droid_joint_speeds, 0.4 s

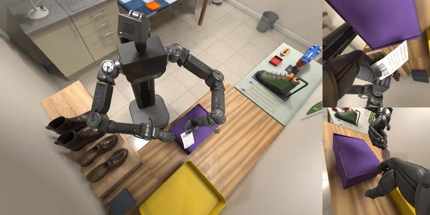R joints 67 33 -67 100 80 -59 5, 515 0 198, -10 19 -98, 54 84 10, 60, tips 13 3 105, 18 76 105, 3 76 105, -11 76 102, -23 77 91. L joints 66 45 -60 85 -59 79 -15, 550 109 248, 31 -93 -17, 65 8 75, 0, tips 13 -33 104, 17 -42 105, 3 -42 105, -10 -38 102, -23 -40 92. Torso joints 715. Base. Camera 717 -126 1086, -40 16 -90, 34 94 2

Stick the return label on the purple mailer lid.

[0.00, 0.00, 0.00, 0.00, 0.00, 0.00, 0.00, 0.26, 0.000, 0.000, 0.000, 0.000, 0.000, 0.000, 0.000, 0.000, 0.000, 0.000, 0.000, 0.000, 0.000, 0.000, 0.000, 0.00, 0.00, 0.00, 0.00, 0.00, 0.00, 0.00, 1.00, 0.000, 0.000, 0.000, 0.000, 0.000, 0.000, 0.000, 0.000, 0.000, 0.000, 0.000, 0.000, 0.000, 0.000, 0.000, 0.000, -0.009, -0.006, 0.425]
